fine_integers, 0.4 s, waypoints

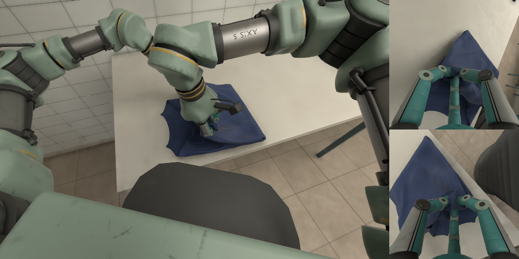R 368 29 130, 15 -28 -95, -68 67 -31, 5, tips 0 -12 145, 8 4 143, -9 5 143. L 584 145 129, 32 -57 -76, 14 -77 63, 3, tips 0 11 144, 8 -4 143, -9 -4 143. Base. Head 11 54. Camera 97 17 490, 57 11 -82, 20 -98 0
36815,2885,12961,-11570,28360,-4967,525,0,-1218,14475,827,382,14305,-912,536,14303,58396,14489,12853,24454,3102,3378,345,0,1120,14379,776,-350,14274,-872,-368,14266,0,0,0,1993,9484

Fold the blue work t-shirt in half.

35152,5886,7671,-11520,28266,-5270,752,0,599,13360,-1292,-743,12735,1191,-716,12804,56885,17397,7488,24236,3079,3468,709,0,-481,13415,-1307,740,12751,1220,689,12818,-13,21,-1,1984,9480
